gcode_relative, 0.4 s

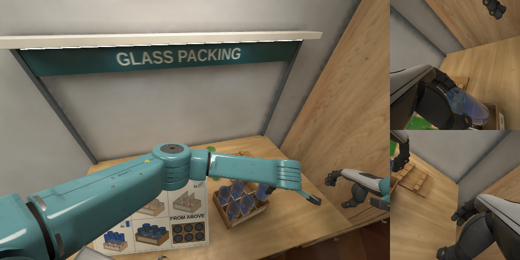R 466 -373 228, 0 0 -100, 98 17 0, 58, tips 15 10 124, 22 84 126, 4 83 125. L 460 -167 193, 0 0 -100, -98 19 0, 48, tips 15 -14 125, 21 -77 125, 4 -77 125. Base. Camera 108 23 686, 75 22 -62, 28 -96 0

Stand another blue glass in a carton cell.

T2 G91 G1 X0.2 Y-0.7 Z-7.8 A-0.1 B-0.1 C0.2 S33.5
